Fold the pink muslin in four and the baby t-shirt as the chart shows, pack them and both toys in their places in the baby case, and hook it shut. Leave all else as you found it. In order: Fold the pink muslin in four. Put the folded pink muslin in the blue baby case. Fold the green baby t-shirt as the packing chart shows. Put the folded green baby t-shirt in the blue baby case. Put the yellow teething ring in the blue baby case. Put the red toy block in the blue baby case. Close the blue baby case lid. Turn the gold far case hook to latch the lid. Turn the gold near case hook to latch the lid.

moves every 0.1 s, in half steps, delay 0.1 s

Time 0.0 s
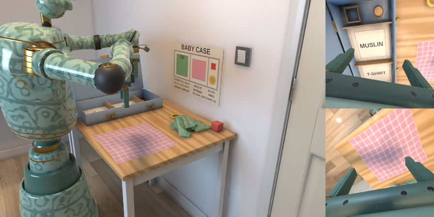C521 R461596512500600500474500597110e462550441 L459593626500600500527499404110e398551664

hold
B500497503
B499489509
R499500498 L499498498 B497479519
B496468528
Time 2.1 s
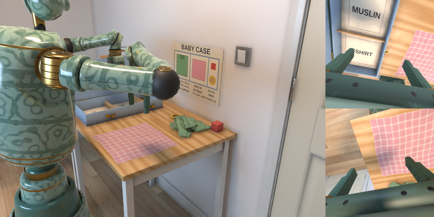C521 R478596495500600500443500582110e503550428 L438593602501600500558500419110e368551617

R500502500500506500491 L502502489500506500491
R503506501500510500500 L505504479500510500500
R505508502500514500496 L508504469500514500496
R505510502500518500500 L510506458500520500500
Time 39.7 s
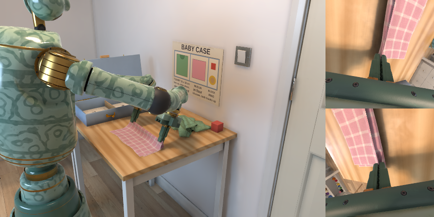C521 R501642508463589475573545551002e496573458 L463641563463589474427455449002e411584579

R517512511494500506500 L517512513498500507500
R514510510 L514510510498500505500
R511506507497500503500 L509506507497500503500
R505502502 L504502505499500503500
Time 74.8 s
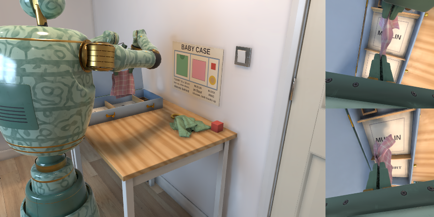C521 R453592632468595508556526421003e488558560 L433590619502594533556526421002e363558594

hold
hold
hold
hold
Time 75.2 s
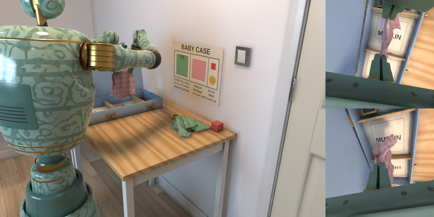C521 R453592632468595508556526421003e488558560 L433590619502594533556526421002e363558594

hold
hold
hold
hold
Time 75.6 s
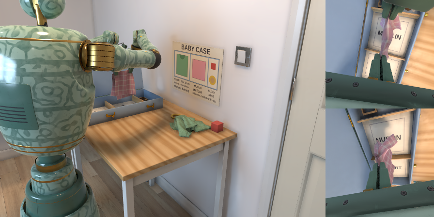C521 R453592632468595508556526421003e488558560 L433590619502594533556526421002e363558594

hold
hold
hold
hold
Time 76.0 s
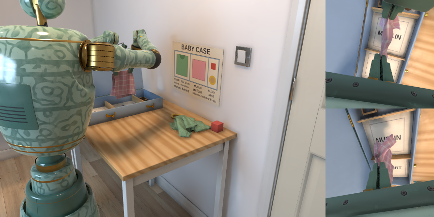C521 R453592632468595508556526421003e488558560 L433590619502594533556526421002e363558594

hold
hold
hold
hold
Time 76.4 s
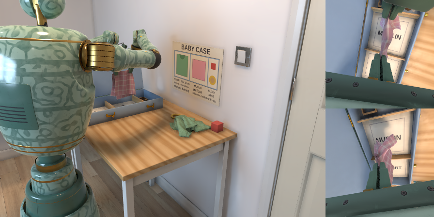C521 R453592632468595508556526421003e488558560 L433590619502594533556526421002e363558594

hold
R499500503 L499500503
R497502510503500501500 L497502510503500501500
R494506519505500502500 L496506518503500503500
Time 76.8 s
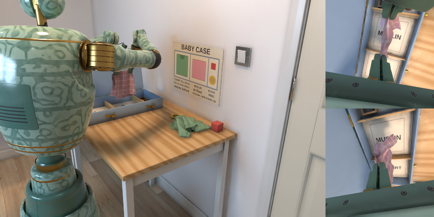C521 R453592632468594508556526421003e487558560 L433590619502594533556526421002e363558594

R492508526506500504500 L494508525506500504500
R493510532506500504500 L493510532508500504500
R491512535508500504500 L491514535508500504500
R491516539508502505500 L490516538508500504500
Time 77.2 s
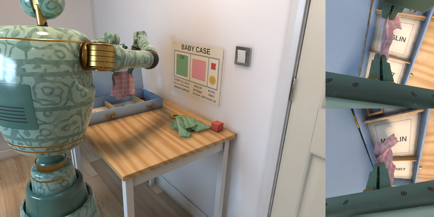C521 R452594638466593512555530423003e483558563 L432592625499593537555531422003e363559594

R489518540508500505500 L491516539508500505500
R488516538508500505500 L491516539508500505500
R490514536510500505500 L490516536508500505500
R491516529508502504500 L489516527508502504500
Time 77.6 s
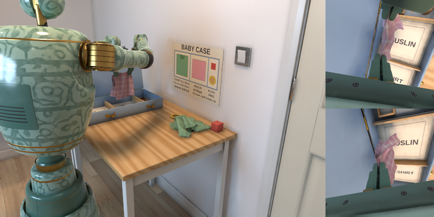C521 R449598646462591517554537424003e476559566 L430596633496591541554537424003e364560593

R489516523508500504500 L491514522508502504500
R490514519 L492514518505500502500
R490514514505500502500 L491514512505498502500
R491512512505502502500 L491514510
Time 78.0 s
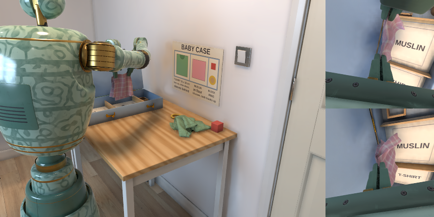C521 R448601651460589521553541426003e472559568 L428600638493589545552542426003e363562593

R491514510503500503500 L491514510503500503500
R491514510503500503500 L491516510503500503500
R491516510505500502500 L493516509505500502500
R493516509 L495516508
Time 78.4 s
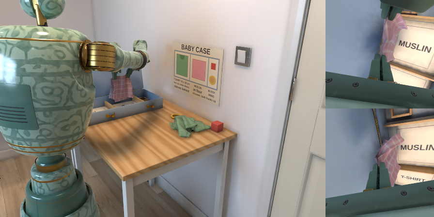C521 R446604653458588523552544427003e470560569 L426603640492588547552544427003e362563593

R495516508503500501500 L495514508503500501500
R496514508503500501500 L494516506503500501500
R496516506503500501500 L495516504
R497516503 L497516503503500501500
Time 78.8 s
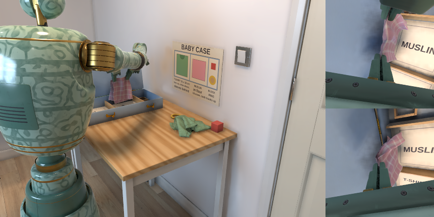C521 R445608655457587525552546428003e468561569 L425606642491587549551546428003e361564593

R498516501 L498518501
R500518500 L499518498
R502518495 L502518495
R503518490 L505518492
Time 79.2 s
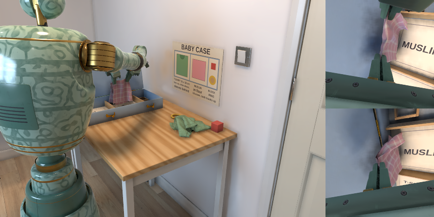C521 R445612656457587525551546428003e466563569 L425611642490586550551547428003e361567593

R508520487 L508520487
R510520486 L509520484497500499500
R511520483498500501500 L509520484
R511520483 L511520483
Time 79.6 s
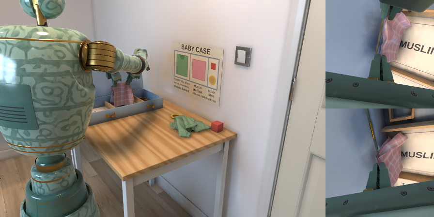C521 R446617653457587525551546428003e470567567 L427615640491587549551546428003e363569591

R511522483 L511522483
R511522483499500498500 L511522483499500498500
R511520483 L511520483
R510522481497500499500 L510520481497500497500
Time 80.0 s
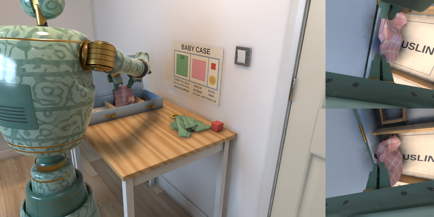C521 R448621650457587524551545427003e472570565 L429619637491587548551546427003e364571590

R512522481495500498500 L512522481
R512524481 L512524481497500497500
R512524481497500497500 L513524478497502497500
R513522478497500497500 L513522478495502498500
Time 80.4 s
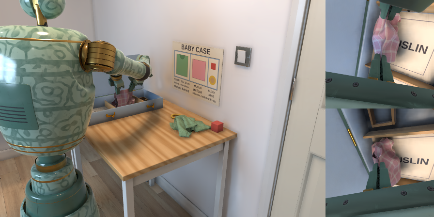C521 R451626646459588522552543426003e476574562 L432625633493588546552543426003e366573587

R515522477497500497500 L513522478495500498500
R513522478497500497500 L514520480
R514520480495500498500 L514520480497500497500
R511518479 L513518478497500497500
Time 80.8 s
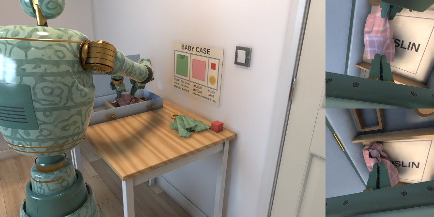C521 R454631642461590520553539425003e478577559 L435630629494590544553540425003e368575585

R514516480497500499500 L511518479497500497500
R514516480497500497500 L512516481497500497500
R512516481e506514487 L512514481497500497500
R511516479497500497500 L511514479497500497500
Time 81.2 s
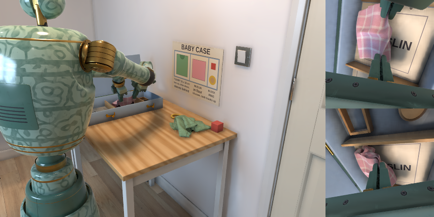C521 R457635638462591517554537424003e481579556 L437634625496591542554537424003e370577582

R515516477497500497500 L513516478497500497500
R517516477495500498500 L515516477497500497500
R515516477495500498500 L515514477497500499500
R513514478 L515514477496500499500
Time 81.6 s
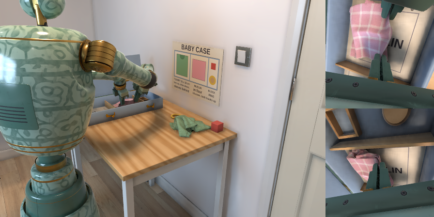C521 R460638634464592515554534423003e483581554 L440637621498592540554534423003e372578581

R513512478497500497500 L513514478495500498500
R512512481 L511512479497500497500
R511510483497500497500 L510510481499500496500
R509508484 L510508486497500497500
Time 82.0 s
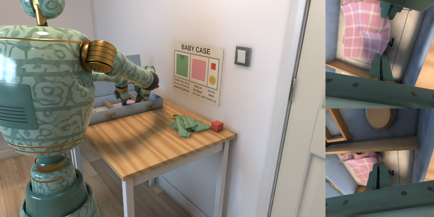C521 R463642629466593513555531422003e486582550 L443640616499593537555531422003e374579577

R508506487497498499500 L509506488
R505506490 L505504490
R504504494 L504504492
hold
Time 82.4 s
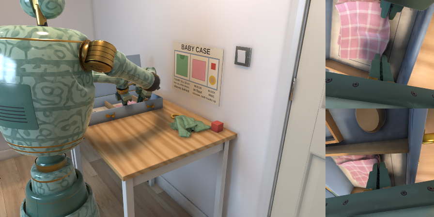C521 R465643627466594511555529422003e487583549 L445642614500593536555530422003e375579576

hold
hold
R499498498500502500510 L500498500500500500510
R499498498500500500505 L500498500500500500505
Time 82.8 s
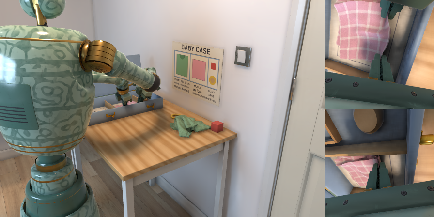C521 R465643627466594511555529422003e487583549 L445642613500593536555530422004e376579576

hold
R498496501500500500505
R498496501500500500510 L497496499500500500511
L499494498
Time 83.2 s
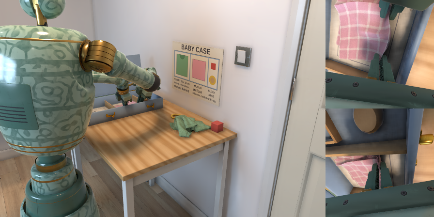C521 R465643627466594511555529422016e487583549 L445642614500593536555530422005e376579576

R499496498 L499494498500500500508
R501492497 L501492497
R501488497 L501490497
R501484496499500498500 L501484497499500498500
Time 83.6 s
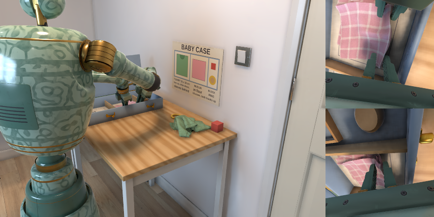C521 R465642626466594511555529422016e487582549 L445641613500593536555530422017e375579576

R502480493497500499503 L502480495497500499500
R504476492497500499500 L502476495497500499500
R504474492497500499500 L504474492497500499503e498488511
R504472494497500497500 L504474492497500499500
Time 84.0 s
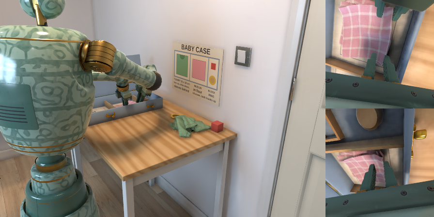C521 R465638625467594510556528422019e489581548 L446637613501594534555528421017e375578577

R504472492497500497503 L502474493497500497500
R509468484497500497500 L493468488497500497500
R515464476494500496503 L485464482494500496505
R515458471492500495500 L481460477492500495500
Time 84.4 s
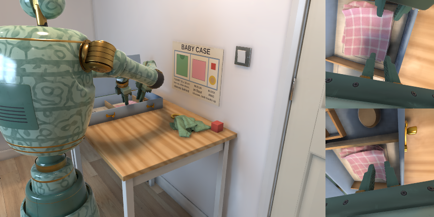C521 R467632623470595508556525421025e493577547 L445630610503595532556525421025e371577581

R513456472492500495500 L479458478492500495500
R513456472492500495500 L479458478492500495500
R513460472492500495505 L480460480490500495505
R514468474492500496500 L480470480
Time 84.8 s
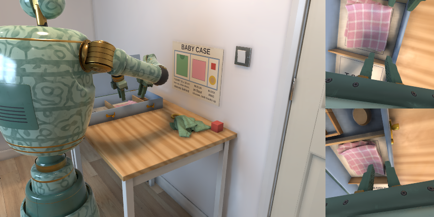C521 R470623617474596502557518420030e498572545 L442621606508596527557518419030e365578585

R513480476495500498500 L481480483495500498500
R508490487497500499500 L488490490
R502496495 L494496496
hold
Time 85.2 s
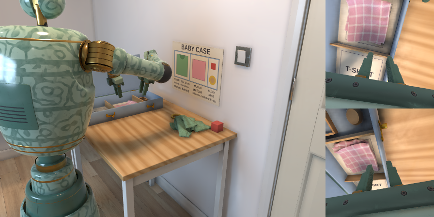C521 R472619614475597500557514419030e500570544 L439618603510597524557514419030e362578587

hold
B500500499
R499498498 B500500493
B500500481
B499499467
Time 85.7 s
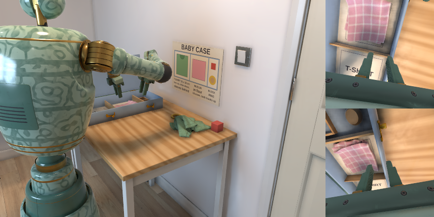C521 R474619612475597500556514418030e502570541 L440618603510597523556514418030e364578587

B499499454
B498498443
B498498433
B498498427
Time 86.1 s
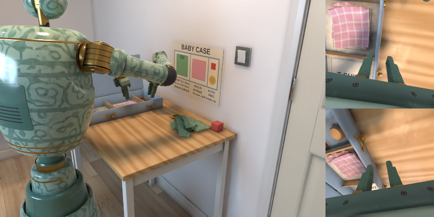C521 R490619597475597503544514411030e508570520 L455618592513597522543514411030e380578588

B498499423
B498499421
B498499423
B499498428
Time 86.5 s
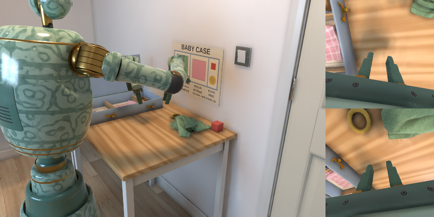C521 R511619569477597509523514404030e511570490 L475618572517597518523514404030e401578584

B499498434
B499499443
B499499455
B499499468
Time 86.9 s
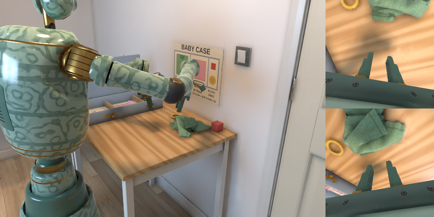C521 R523619543478597513505514401030e509570468 L489618553520597515505514401030e417578579

B499499481
hold
hold
hold
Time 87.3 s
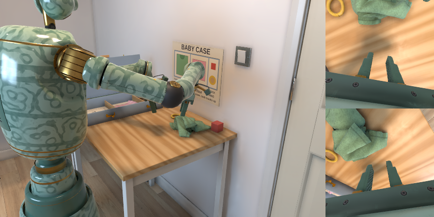C521 R525619536479597514500514401030e508570463 L491618547521597514500514401030e420578577

hold
hold
R503500501499498498500 L501500502
R508500505500496494503 L503502503499498498500
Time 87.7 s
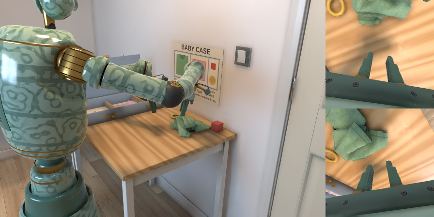C521 R525619536479597514500514401030e508570463 L491618547521597514500514401030e420578577

R516502509498492490500 L506504506496496495500
R524504513497490486505 L509504507494496494500
R530504517496486482500 L510506511494494494500
R535504519496484478500 L514508514493494492500
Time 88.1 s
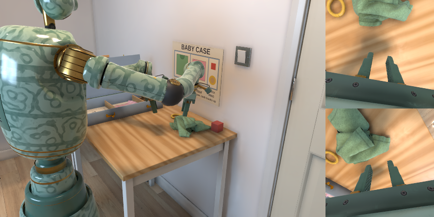C521 R529620539486598511508513401035e508568467 L493619549524596512503511401030e419579578

R537506521496482476500 L516510514493492492500
R538508522495482474503 L516512515493492492500
R539506524497482475500 L518512515492492490500
R538508522497482475500 L518512515492492490503
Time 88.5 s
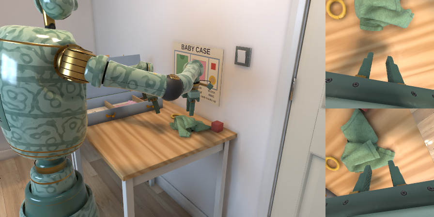C521 R537621543502600507522507403038e508566474 L496621552528596508509506401030e417581580

R535508519496484478500e497486522 L517512513493494492500
R530508517497484480500e500484519 L517514511493494492500
R525510516502486482500e499494509 L519516510497494491500
R523516515505486483503 L521520511499494492500
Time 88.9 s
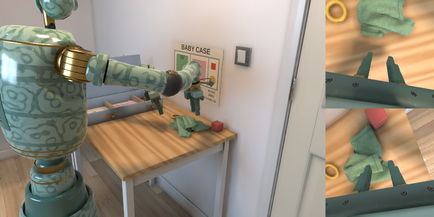C521 R543623547514599506533501406038e507564478 L500624555533594505514501401033e416582580

R522524513507486485500 L523522511501494491500
R521530516508484487500 L524528513501492491500
R521532518508484487500 L526530512501492491500
R521532516508484487500 L526532512501492491500
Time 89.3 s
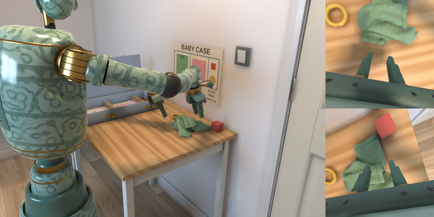C521 R549629551524596513545501411041e506568479 L505630558539592507519500402033e416584578

R518534515508486487500 L525532510504494492500
R517534513508488487500 L522530509504494492500
R515530512507488489500 L520526510502494493500
R512524509505490490500 L518522508500496494500
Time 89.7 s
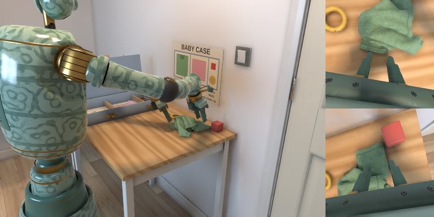C521 R553636554531593521554501416041e504573479 L510637560543590511524501403033e418584574

R506518506504494492500 L513516506501498496500
R504512505502496495500 L508510504501498497500
hold
R500500500
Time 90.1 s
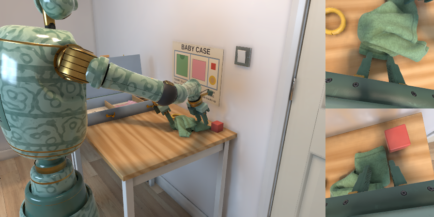C521 R554640555534591524557500418041e503574479 L513640561545589512526500403033e418584572

hold
hold
R500502500 L500502500
R503504501 L504504499
R503508503 L506508500
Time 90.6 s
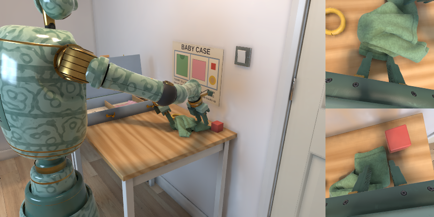C521 R555640555535591524558500418041e503575480 L513641561545588512526500403033e419584571

R503510503 L509508501
R504514505 L511512500
R506514504 L513512500
R505514502 L511512500
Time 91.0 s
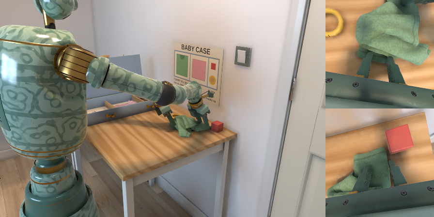C521 R556643556534591524558500418041e501576483 L515643561545589512526500403033e421582568

R504512505 L509510501
R503510503 L507508502499500498497
R503506501500500500497 L504504501
R503502501 L502502499
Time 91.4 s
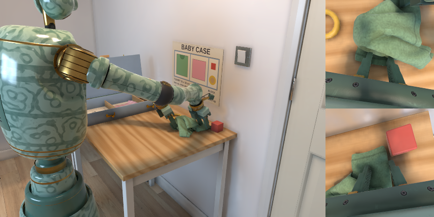C521 R557646557534591524558500418041e500576485 L517645562545588512526500403030e422581565

hold
hold
hold
L498498501500500500503
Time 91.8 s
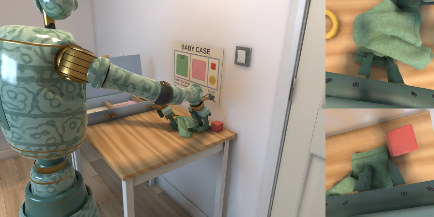C521 R557646557534591524558500418038e500576486 L518645561546588512526500403030e423581565

R499500498500500500503
L500500500500500500497
hold
R498498501
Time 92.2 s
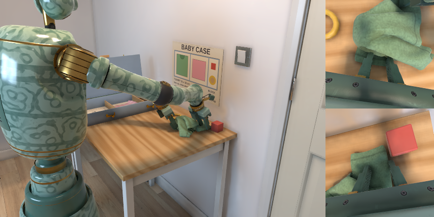C521 R557646557534591524558500418041e500576486 L518646562546588512526500403030e423581564

hold
hold
R500500500500500500497
L499500498500500500503
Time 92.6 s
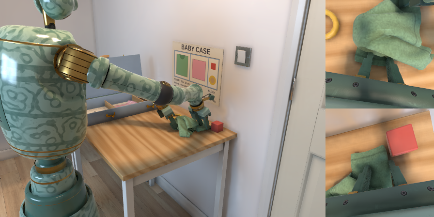C521 R557646557534591524558500418041e500576486 L518646562546588512526500403030e423581564

R500502500
L498500501500500500497
L498500501
hold
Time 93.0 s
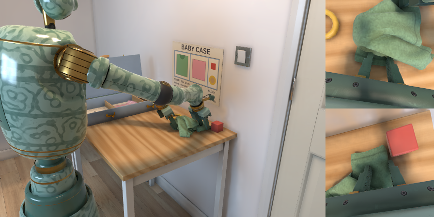C521 R557646557534591524558500418038e500577486 L517646562546588512526500403030e422581565

R499500498500500500503
hold
R498498501500500500497
L500500500500500500503
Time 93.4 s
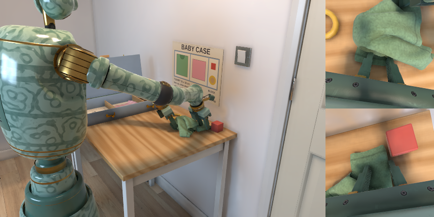C521 R557646557534591524558500418038e500577486 L517646562546588512526499403030e423581565

hold
hold
L499498498500500500497
R500500500
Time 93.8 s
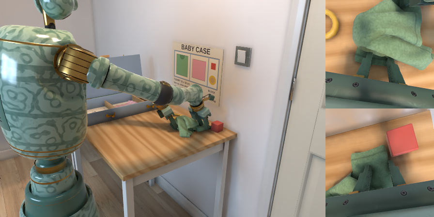C521 R557646557534591524558500418038e500577486 L518646562545588512526499403033e423581564

R500500500500500500503
R499502498 L498502501
R499502498500500500497
hold
